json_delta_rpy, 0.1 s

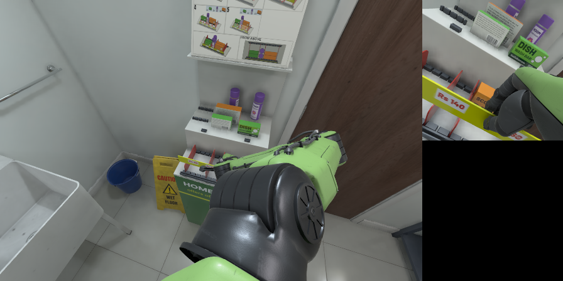R 237 -483 977, 9 -9 -99, 13 -99 10, 0, tips 15 40 125, 25 52 126, 6 53 125, -11 43 56. Base. Head -62 48. Camera 87 -70 1659, 32 -59 -74, -88 -47 0

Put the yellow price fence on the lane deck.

{"arm": {"position": {"x": 0.0, "y": 0.1, "z": -8.1}}}
